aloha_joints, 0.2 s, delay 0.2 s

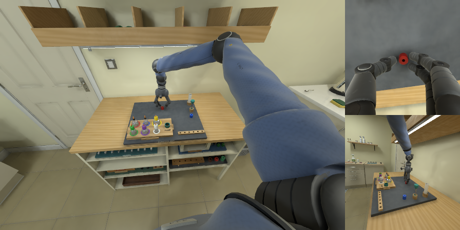R joints 104 25 -125 74 -65 20 77, 940 -234 56, 1 2 -100, 46 89 2, 30, tips 0 -27 177, 15 26 178, -15 25 179. Torso joints 711. Base. Head -20 41. Camera 137 -34 674, 70 -26 -66, -34 -94 0
[1.820, 0.442, -2.174, 1.288, -1.128, 0.352, 1.336, 0.20, 0.000, -0.027, 0.177, 0.015, 0.026, 0.178, -0.015, 0.025, 0.179, 0.711, 0.000, 0.000, 0.000, -0.352, 0.718]

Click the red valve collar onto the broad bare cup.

[1.813, 0.437, -2.191, 1.292, -1.103, 0.346, 1.348, 0.10, 0.000, -0.019, 0.177, 0.015, 0.018, 0.178, -0.015, 0.016, 0.179, 0.711, 0.000, 0.000, 0.000, -0.352, 0.718]
